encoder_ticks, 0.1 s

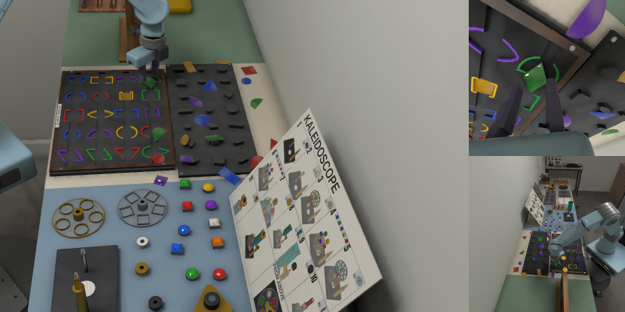R joints -8 39 -25 103 11 50 42, 565 -84 842, 1 1 -100, 100 10 1, 34. Torso joints 443. Base. Camera -188 -1061 1672, 56 48 -68, 71 -70 8
1962,2491,1768,3224,2169,2611,2522,34,443,0,0,2048

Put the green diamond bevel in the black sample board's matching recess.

1966,2502,1774,3227,2181,2594,2520,34,443,0,0,2048
